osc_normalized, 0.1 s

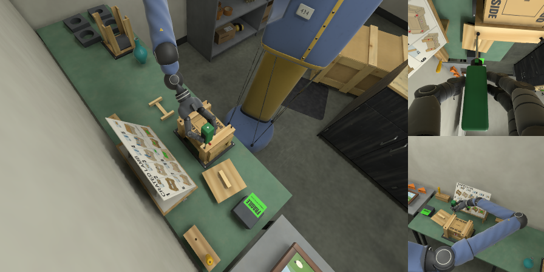R 787 -200 334, 29 74 -60, -93 37 1, 36, tips 0 -29 176, 15 29 178, -15 30 178. Base. Camera 1121 -84 1059, -40 -15 -90, -47 88 6

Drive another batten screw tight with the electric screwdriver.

[-0.002, -0.001, -0.005, 0.001, 0.001, -0.008, 0.72, 0.000, 0.000, 0.000, 0.000, 0.000, 0.000, 0.000, 0.000, 0.000, 0.000, 0.000, 0.000]
